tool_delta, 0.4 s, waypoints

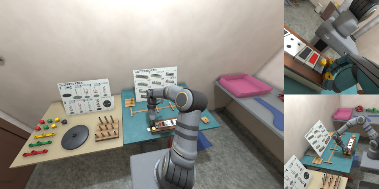R 74 631 362, 0 100 -1, -7 -1 -100, 16, tips 13 25 104, 20 54 105, 6 55 105. Base. Head -10 44. Camera 695, 0 69 72, 100 0 0

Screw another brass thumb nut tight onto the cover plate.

R500500500500500564484t503522491i498489497m499486495 B500500500
